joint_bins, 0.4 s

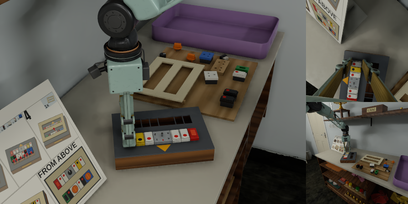R joints -10 65 59 0 56 -21, 1037 181 78, 0 0 -100, 52 -85 0, 45. Torso joints 176. Base. Camera 614 936 758, 35 -75 -56, -91 -41 -1

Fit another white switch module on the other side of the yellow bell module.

128 130 128 128 126 128 52 128 128 128 128
